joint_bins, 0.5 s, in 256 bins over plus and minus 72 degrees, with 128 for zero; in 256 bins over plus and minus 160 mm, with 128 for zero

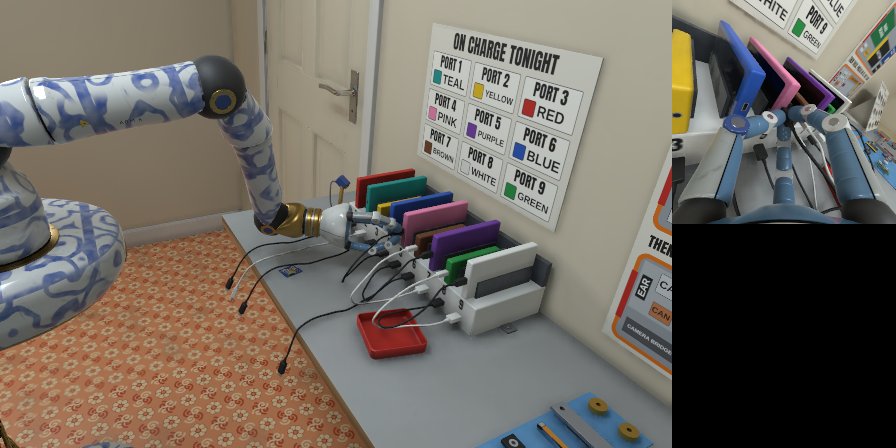R joints 2 77 16 88 -146 84 -111, 723 -63 878, 83 -56 -3, -56 -83 1, 6, tips 0 -7 144, 12 8 146, -10 6 147. Torso joints 578. Base. Camera 198 -784 1367, 42 77 -47, 89 -46 4

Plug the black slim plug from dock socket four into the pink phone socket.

128 128 128 129 128 129 128 15 128 132 126 130 126 128 125 125 128 128 128 128 128
